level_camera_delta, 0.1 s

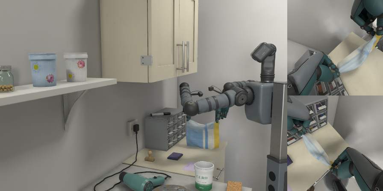R 449 433 1762, -27 87 -42, 5 45 89, 0, tips 16 36 124, 17 51 125, 6 45 63, -10 43 56, -22 42 51. L 282 432 1829, -16 98 -13, -50 -19 -84, 0, tips 16 -37 125, 17 -50 125, 6 -45 63, -10 -43 56, -22 -42 51. Camera 621, 0 15 99, 100 1 0

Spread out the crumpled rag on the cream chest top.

R487477474493499502500t500510497i502490496m500500500r500500500l500500500 L488476475498502503500t500487496i502512496m500500501r500500499l501501500
